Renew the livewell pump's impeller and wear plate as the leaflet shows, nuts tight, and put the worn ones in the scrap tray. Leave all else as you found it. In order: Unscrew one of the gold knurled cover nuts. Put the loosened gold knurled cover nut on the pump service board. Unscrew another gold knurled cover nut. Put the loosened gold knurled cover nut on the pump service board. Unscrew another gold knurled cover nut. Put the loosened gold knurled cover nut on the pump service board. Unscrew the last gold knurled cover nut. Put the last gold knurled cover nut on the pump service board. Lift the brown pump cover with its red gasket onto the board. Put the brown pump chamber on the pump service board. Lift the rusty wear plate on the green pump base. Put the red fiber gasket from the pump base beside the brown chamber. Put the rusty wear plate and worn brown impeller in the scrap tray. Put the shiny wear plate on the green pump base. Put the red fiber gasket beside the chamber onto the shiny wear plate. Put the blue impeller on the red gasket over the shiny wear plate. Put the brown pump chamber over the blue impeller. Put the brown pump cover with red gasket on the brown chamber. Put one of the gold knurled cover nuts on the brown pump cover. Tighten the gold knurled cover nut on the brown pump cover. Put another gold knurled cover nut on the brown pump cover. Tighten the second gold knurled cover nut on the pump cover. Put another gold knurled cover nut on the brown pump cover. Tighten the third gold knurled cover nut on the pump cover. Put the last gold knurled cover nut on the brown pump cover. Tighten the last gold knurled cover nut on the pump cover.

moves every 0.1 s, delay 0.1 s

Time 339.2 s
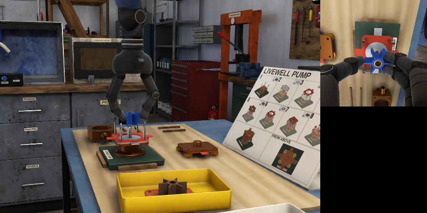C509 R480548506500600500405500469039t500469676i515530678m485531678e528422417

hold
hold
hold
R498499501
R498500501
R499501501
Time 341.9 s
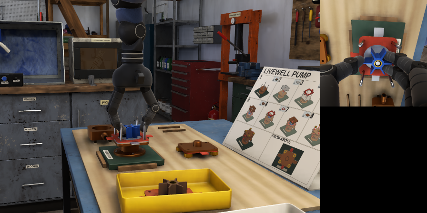C509 R480557506500600500405500469039t500468676i515529678m485531678e530428420

hold
Rt500502500i500498500m500498500
Rt500501500i500499500m500499500
Rt500499500i500502500m500502500
Rt500497500i500503500m500503500
R499498500t500496500i500504500m500504500
R499495500t500492500i500508500m500508500
R498485501t500485500i500516500m500515500
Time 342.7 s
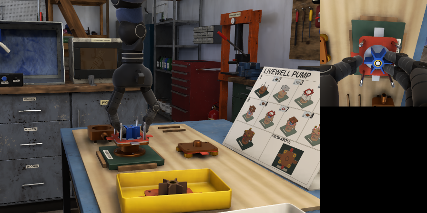C509 R481557506500600500405500469049t500463677i515534678m485536678e530428419

R498476501t500478500i500523500m500522500e495485493
R498474500t500479500i500521500m500520500e495483492
R499477500t500487500
R499486500m500506500
Rt500498500
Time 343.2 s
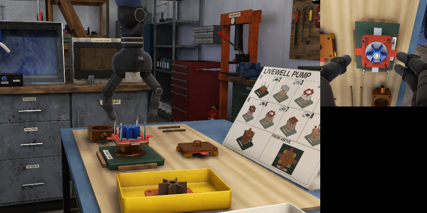C509 R480546506500600500405500469098t500439677i515559678m485559678e527420416

hold
Ri500501500
R497498503
R491495514500499500500
R484492528
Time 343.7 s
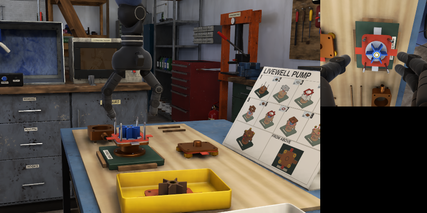C509 R479545509500600500405500468099t500438677i515560678m485560678e527420419

R478492540500498499500e487496541
R474494546e484496546
R473495548500499500500e483499547
R473497548500499500500e483503547
R474501547501498500500e482505546
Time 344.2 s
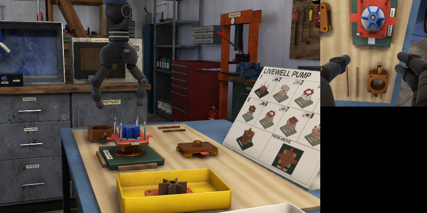C509 R466542532500600499406500466099t500438677i515560678m485560678e517418444

R473504548e480507546
R473508547501499500500e479510546
R474512546501498500500
R476520543
R479528537501499499500
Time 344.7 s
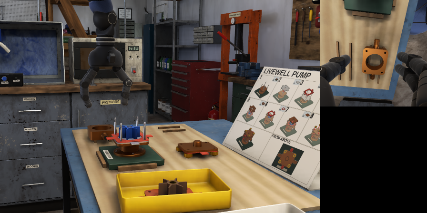C509 R451549557499600499407499463099t500438677i515560678m485560678e504424469

R486530525501499499500
R492528512501498500500
R497520503501499500500
R500511500
R499504499
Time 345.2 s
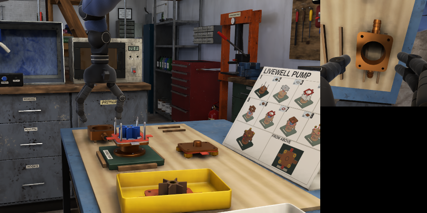C509 R447561565500600500408500462099t500438677i515560678m485560678e501433479

Re500500500
hold
hold
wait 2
R500499499
R501499499
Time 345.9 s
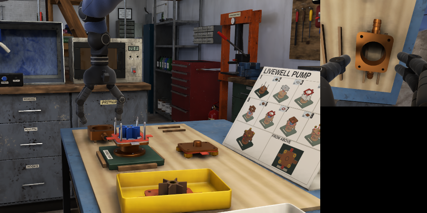C509 R447562564500600500408500462099t500438677i515560678m485560678e501433479

hold
hold
hold
R498510500
R498520500
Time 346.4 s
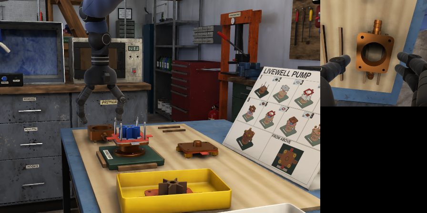C509 R448564564500600500408500462099t500438677i515560678m485560678e501434479

R499523500
R499520500
R498515499
R499509499
R499504500
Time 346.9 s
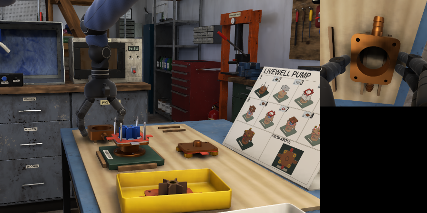C509 R448574564500600500408500462099t500438677i515560678m485560678e502441481

R499502500
hold
hold
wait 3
R498499500
hold
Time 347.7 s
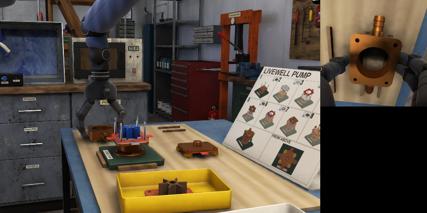C509 R448574564500600500408500462099t500438677i515560678m485560678e502441481

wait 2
Rt500509500i500492500m500492500
Rt500512500i500488500m500489500
Rt500511500i500488500m500489500
R499499500t500499500i500499500m500500499
Rt500513499i500489499m500492499
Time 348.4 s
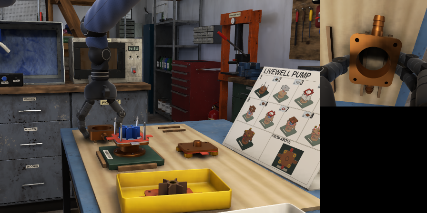C509 R447574564500600500408500462086t500444677i515553678m485552678e502441482

Rt500528496i500479498m500481498
Rt500536493i500473496m500475497
hold
Rt500539492i500468495m500471496
Rt500538492m500471495
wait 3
R499497500
hold
R499496500
hold
R499495500
hold
R499494499
R499493499
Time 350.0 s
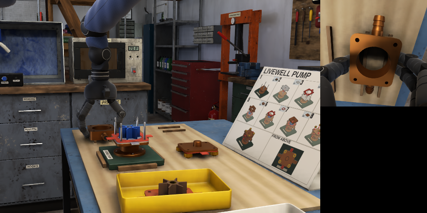C509 R448574564500600500408500462083t500446676i515553678m485551678e502441481

hold
R499494500
R499494500
R499494500
hold
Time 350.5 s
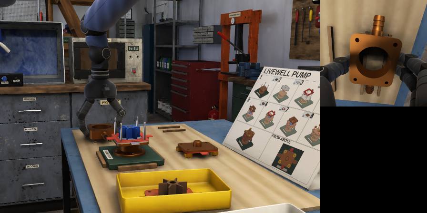C509 R447573564500600500408500462083t500446676i515553678m485551678e502441481

hold
R499491499
R499489499
R499489500e498495500
R499491500e498495500
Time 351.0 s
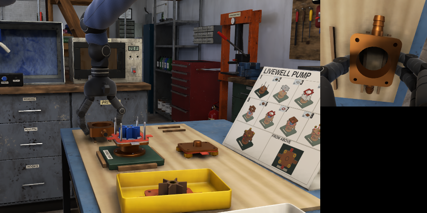C509 R447571564500600500408500462083t500446676i515553678m485551678e502439481

R499489500e499495499
R499489499e500496498
R499491499e500498499
hold
hold
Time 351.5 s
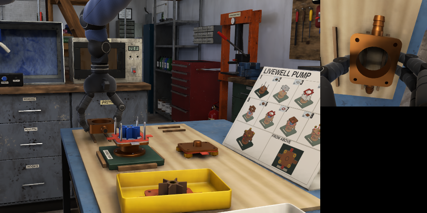C509 R447569564500600500408500462083t500446676i515553678m485551678e501437480

R499496500
R499495500
R499493500
R500488499
R501478495
R503469490e502480487
R508466483e507478479
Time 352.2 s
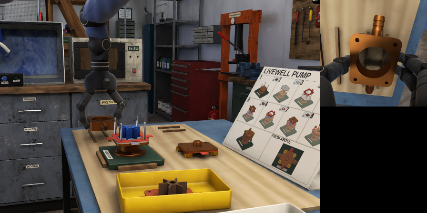C509 R448563563500600500408500462083t500446676i515553678m485551678e502432477

R511467476e512480473
R514470471e515482469
R515474468e515483467
R515478467e515485466
R515480466e515488465
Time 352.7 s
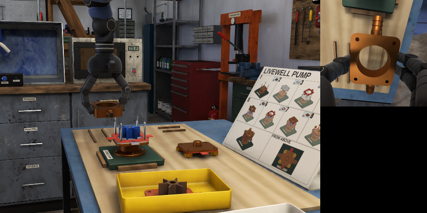C509 R456549549500600501408500462083t500446676i515552678m485551678e510423460

R516481466e515489464
R517483465e514490463
R517485465e513491463
R516487465e512492463
R516488465e511493463
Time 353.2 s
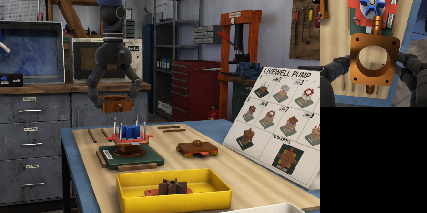C509 R466542530500600501408500462083t500446676i515552678m485551678e519417439

R516490465e511495462
R517492464e510497461
R516495465e510499462
R513500472e509503470
R509505480e507506480
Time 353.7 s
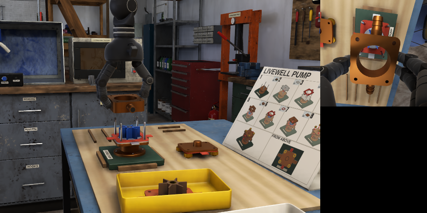C509 R476540511500600501408500462083t500446676i515552678m485551678e525416419

R504507490e505507491
R500505498e503505499
R498502501e501503502
R498500500e501503501
R499499499e501502499
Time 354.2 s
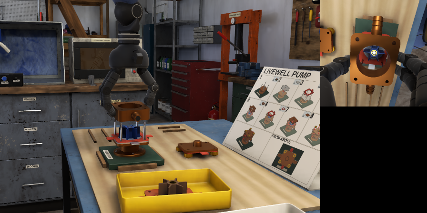C509 R478545507500600500408500462083t500446676i515552678m485551678e526419418

R499498500e501502499
Re500501499
R498496501
hold
hold
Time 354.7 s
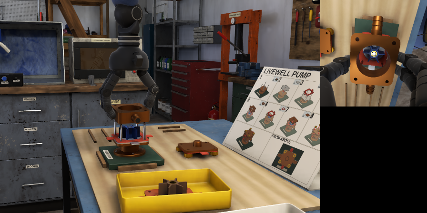C509 R478546507500600500408500462083t500446676i515552678m485551678e526420418

hold
R499496500500501500500
R498496500500502500500
hold
hold
R499495500
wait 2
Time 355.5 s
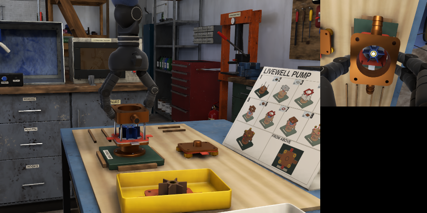C509 R478546507500600500407500463083t500446676i515552678m485551678e527420418

hold
R498497500
R498499500
R499499500
R499499500
R498498500
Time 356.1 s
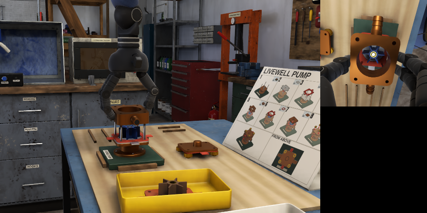C509 R478547506500600500407500463083t500446676i515552678m485551678e527421418

R498498501
hold
hold
R498496500
hold
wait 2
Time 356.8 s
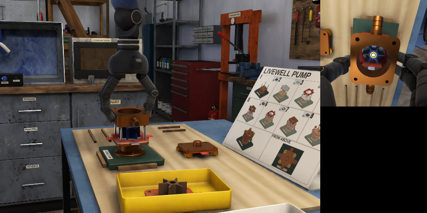C509 R478548507500600500407500463083t500446676i515552678m485551678e527421418

R499496501498500500500
R499496501497500499500
R498497502497500499500
R498497502497500499500
R499497501496500500500e497497509
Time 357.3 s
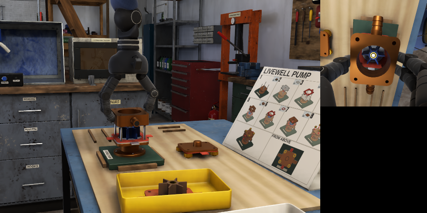C509 R478549507501600496407499463083t500446676i515552678m485551678e526421422

R499496501496500500500e496497509
Re498498505
hold
hold
hold
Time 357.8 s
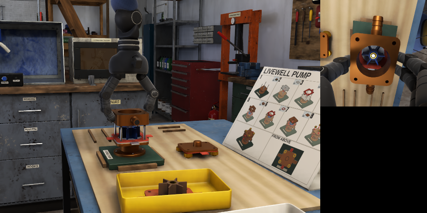C509 R478549507500600493407498463083t500446676i515552678m485551678e525420425

R499497500
R499499501
R498500501500501499500
R498499500
R499499500
R499499500
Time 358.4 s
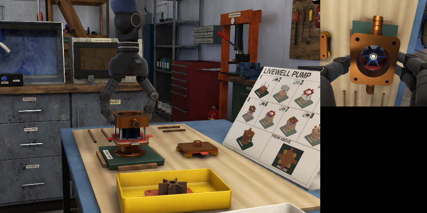C509 R478550507501600493407498464083t500446676i515552678m485551678e525421426

hold
hold
hold
R498498500
R498500500
R499503501
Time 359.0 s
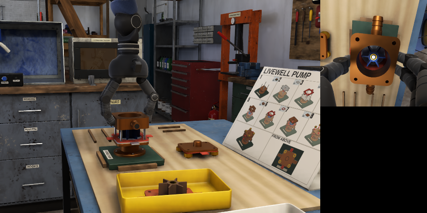C509 R478552507501600493407498464083t500446676i515552678m485551678e526422426

R499505501
R498506500e502506501
R499504500e502505500
R499503501e502505501
R498502501e502504501
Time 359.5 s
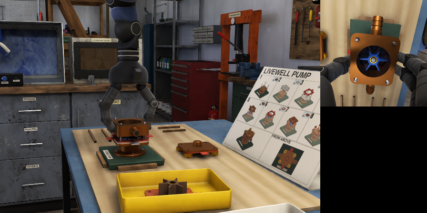C509 R478556507501600493407498464083t500446676i515552678m485551678e527425428

R498501500e501503500
R499500500e501502499
Re501502499
R499497501e501501499
Re500500499
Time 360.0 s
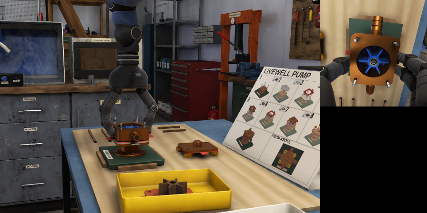C509 R478559507501600493407498464083t500446676i515552678m485551678e527427428

hold
R498496500
hold
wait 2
R499499500t500520498i500484499m500485499
Rt500501500i500499500m500499500
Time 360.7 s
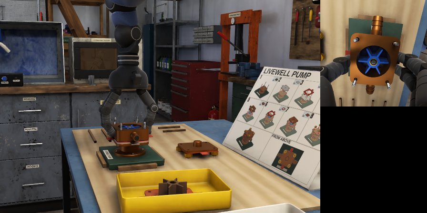C509 R478559507501600493407498464083t500446676i515552678m485551678e527427428

Rt500496500i500503500m500503500
Rt500492500i500507500m500507500
Rt500487500i500514500m500513500
R498500501500498500500t500481500i500520500m500520500
Rt500480500i500523500m500522500
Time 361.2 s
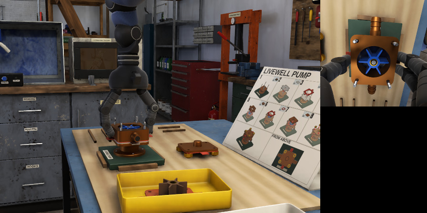C509 R478559507501600493406498465103t500436677i515562678m485561678e527427428

Rt500486500m500516500
R499499500t500490500
hold
Rt500498500
Rt500501500
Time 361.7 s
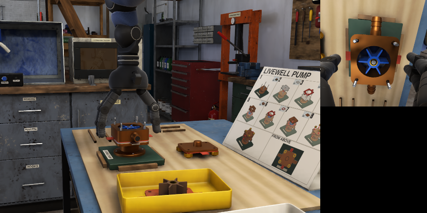C509 R478559507501600493407498464143t500416677i515581678m485581678e527427428

hold
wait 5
R498498500
R498496500
R499490500e499493495
R499482500502500500500e499489488
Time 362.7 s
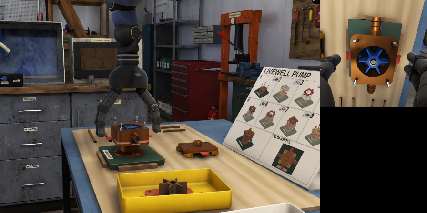C509 R478557507501600493407498464142t500417677i515581678m485581678e527426427

R498474500504500500500e500487480
R498469499505500501500e500486474
R499474500504500501500
hold
R499497501
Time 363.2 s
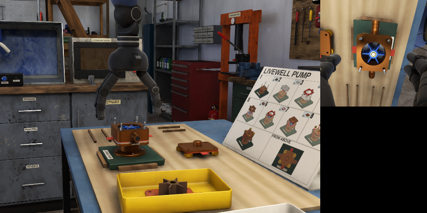C509 R478546506500600500407500464142t500417677i515581678m485581678e526419418

hold
R498499501
hold
hold
hold
R498499501
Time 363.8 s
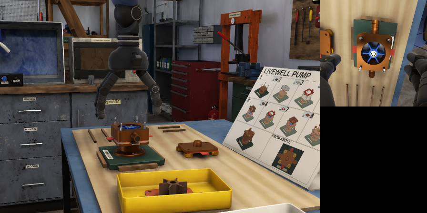C509 R478546507500600500407500464142t500417677i515581678m485581678e526419418

hold
hold
hold
R511493504500489500500
R524487508500478500500
R536485511500474500500
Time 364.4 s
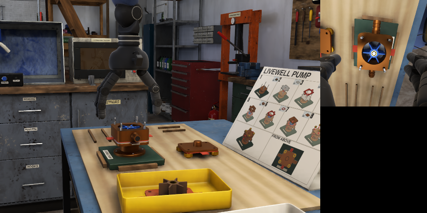C509 R481544508500600500411500454142t500417677i515581678m485581678e526418416

R543488513500473499500e498492492
R546492514500472499500e497493497
R546497515500471499500e498496501
R546504515500471499500e499501505
R545510515500471499500e500504509
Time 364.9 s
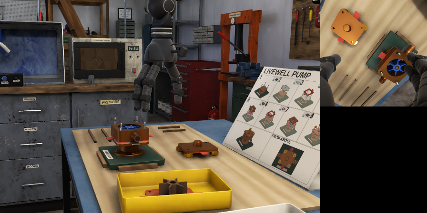C509 R505541516499600500447499415142t500417677i515581678m485581678e524415416

R543518513500470499500e502508512
R538525512501470499500e503512514
R530534510501472499500
R522540507501473499500
R512536504501474498500
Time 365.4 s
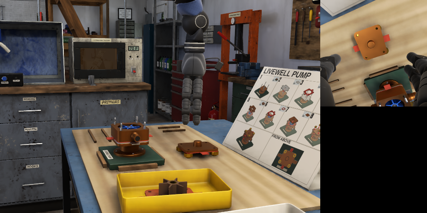C509 R526554523499600499500499400142t500417677i515581678m485581678e526421424

R504529502501476498500
R499518501501485499500
R497511501
R498505500
hold
